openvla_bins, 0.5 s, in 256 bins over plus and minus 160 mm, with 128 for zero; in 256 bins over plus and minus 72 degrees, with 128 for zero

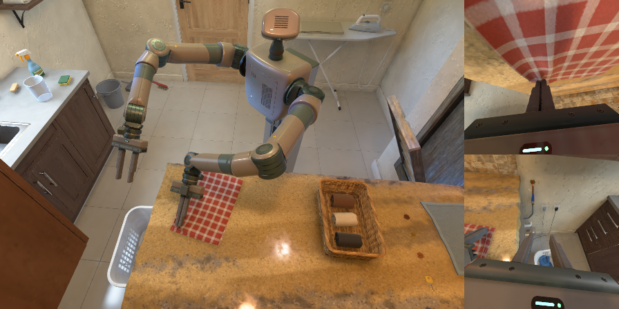R -433 94 1040, -21 97 12, -95 -23 20, 42. L -216 279 1056, -24 97 -1, 95 24 -21, 2. Camera 1013, -1 -64 -77

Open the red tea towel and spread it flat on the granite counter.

128 128 128 128 128 128 84 154 116 99 128 128 128 0
